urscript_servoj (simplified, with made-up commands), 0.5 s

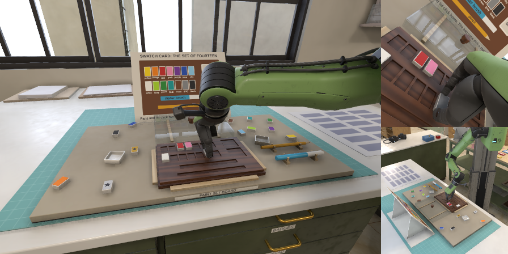R joints -19 37 110 -83 70, 326 -422 53, -16 -4 -99, 53 -84 -5, 14, tips 15 26 125, 15 66 125, 7 45 63, -10 43 56. Torso joints 884. Camera 213 6 337, 32 -84 -44, -93 -36 1
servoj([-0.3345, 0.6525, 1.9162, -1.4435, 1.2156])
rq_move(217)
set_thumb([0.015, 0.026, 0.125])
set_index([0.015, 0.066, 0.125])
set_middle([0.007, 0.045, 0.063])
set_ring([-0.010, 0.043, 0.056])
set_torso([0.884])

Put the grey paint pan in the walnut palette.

servoj([-0.3340, 0.6532, 1.9154, -1.4420, 1.2156])
rq_move(204)
set_thumb([0.015, 0.022, 0.125])
set_index([0.015, 0.071, 0.125])
set_middle([0.007, 0.044, 0.063])
set_ring([-0.010, 0.042, 0.056])
